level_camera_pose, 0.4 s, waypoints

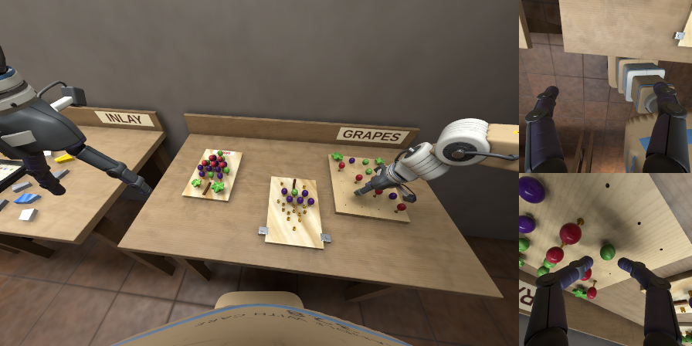R 372 497 371, -3 93 37, -85 17 -50, 33, tips 0 -25 146, 0 25 147. L -272 237 176, 0 100 0, 100 0 1, 126, tips 0 75 146, 0 -74 147. Base. Camera 558, 0 75 67, 100 0 0
R593624343497593537415517450033t500500500i500500500 L432559294500600500600500501126t500500500i500500500 B500500500

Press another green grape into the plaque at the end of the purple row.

R593629343497593538415517450021t500507500i500494500
